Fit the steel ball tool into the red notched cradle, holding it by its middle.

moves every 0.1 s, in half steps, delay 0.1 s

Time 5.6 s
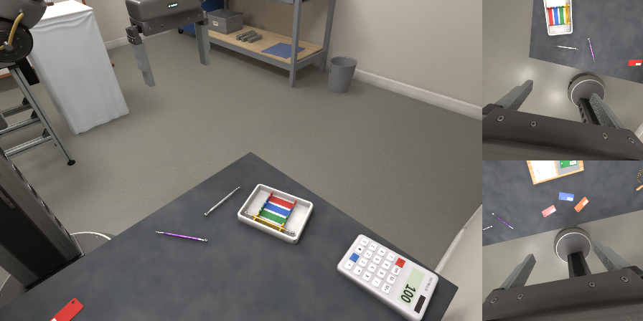C542 R393557302500600500425500434110e330478287 L470557375500600500425500434110e435477427

hold
R500504500 L500504500
R500516500e500516500 L500516500e500516500
R500532500e500534500 L500532500e500534500
R500548500e500548500 L500548500e500548500
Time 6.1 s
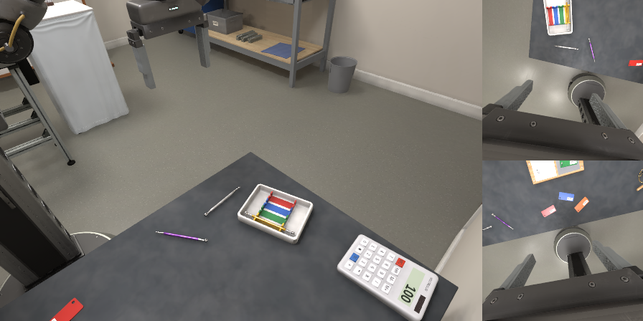C542 R393560302500600500425500434110e330479287 L470560375500600500425500434110e435478427

R500558500e502552496 L499558498e504552502
R500556500e502550496 L499556498e503550501
R500550500e501548497 L500550500e503548501
R500542500e498544501 L500542500e500544500
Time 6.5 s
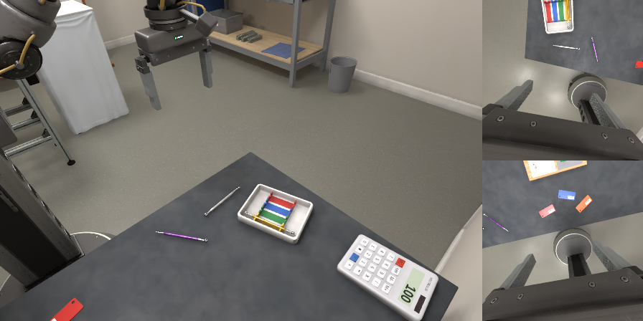C542 R393570302500600500425500434110e331489286 L470570375500600500425500434110e435488428

R497544499e500544500 L498542501e500544500
R497544499e500544500 L498542501e500544500
R500542500e500544500 L500542500e498544501
R500532500e496540505 L500534500e494540499
